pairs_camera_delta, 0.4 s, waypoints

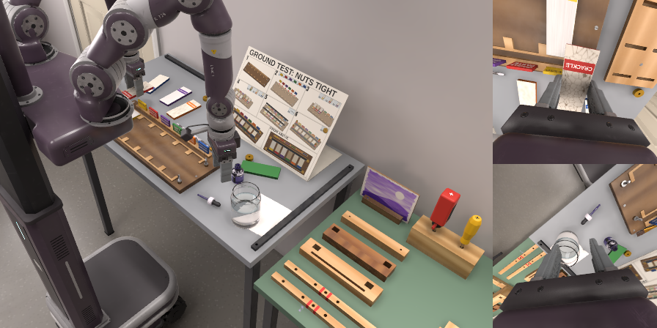R -66 15 1204, -3 74 68, -35 -64 68, 55. L -412 -276 1649, -3 73 68, -70 -50 51, 49. Base. Camera 1828, 2 -74 -68

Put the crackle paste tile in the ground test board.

R: position x=+0 y=+0 z=+0 | L: position x=+9 y=+91 z=-91 rotation rx=-0.5 ry=-0.5 rz=-0.6 grip=-10 | base forward=+0 left=+0 turn_left=+0.0
